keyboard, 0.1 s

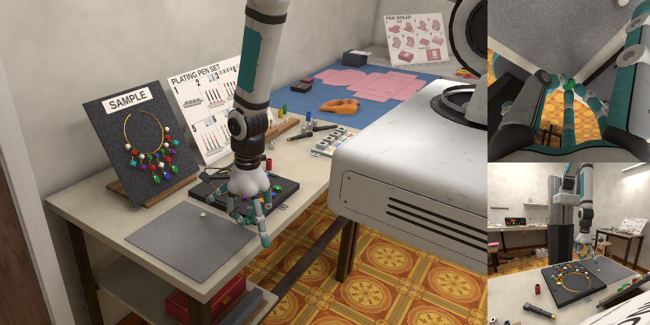R 10 585 807, 0 100 0, 78 0 62, 17, tips 0 -15 146, 110 -36 132, 10 14 146, -10 14 146, -107 -34 135. Base. Camera 1371, 0 47 88, 100 0 0

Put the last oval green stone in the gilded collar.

> d7 r5 w19 q2 x3
